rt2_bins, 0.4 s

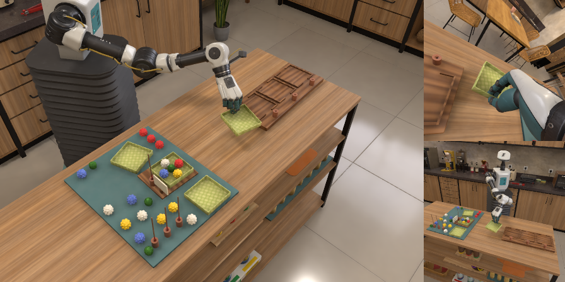R 709 -259 105, 0 -1 -100, 63 -78 0, 0, tips 15 38 124, 24 51 126, 7 53 125, -10 43 56, -22 42 51. Base. Camera 834 -1417 1095, -12 70 -71, 98 17 0

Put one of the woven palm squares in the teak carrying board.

0 129 128 128 128 128 128 255 129 128 128 128 128 128 128 128 128 128 128 128 128 128 128 186 180 160
